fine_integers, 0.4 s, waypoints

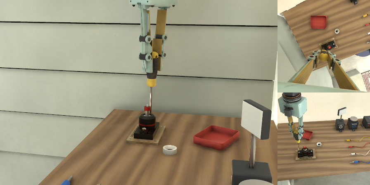R 773 -432 1057, 0 1 -100, -85 52 0, 30. Camera -237 -620 1234, 94 21 -25, 22 -98 0
77287,-43217,105710,-15337,27309,119,3028

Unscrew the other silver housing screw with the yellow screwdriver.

77483,-43177,105510,-20537,23752,-18,2121
